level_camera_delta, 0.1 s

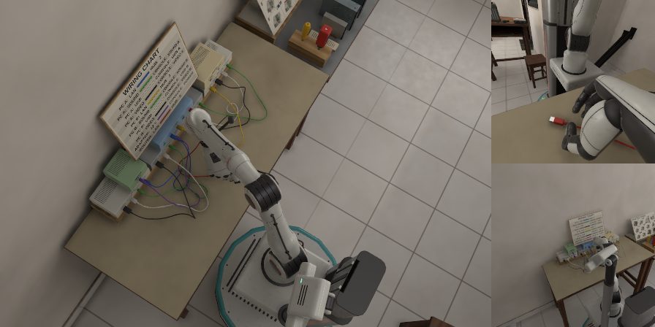R 77 1942 657, 43 90 9, 22 -1 -98, 12, tips 24 43 154, 25 90 157, 9 62 106, -14 57 94, -30 55 85. Base. Camera 1973, 5 94 33, 100 -6 0

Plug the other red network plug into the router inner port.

R521515507501499500499t500500500i499500500m500500500r500500500l500500500 B500500500
